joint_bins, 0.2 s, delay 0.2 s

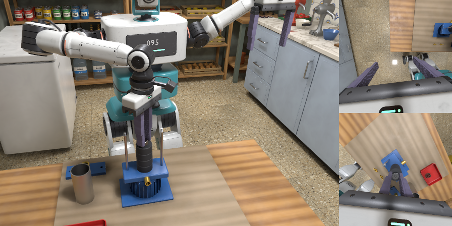R joints 113 31 -108 93 -70 84 20, 482 -140 226, 0 0 -100, 62 -79 0, 25. L joints 155 54 -123 90 -54 113 -147, 380 347 448, 0 0 -100, 0 -100 0, 128. Torso joints 340. Base. Camera 1165 -334 732, -80 32 -50, 36 93 2

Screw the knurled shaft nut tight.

128 128 128 128 128 128 128 71 128 128 128 128 128 128 128 255 128 128 128 128
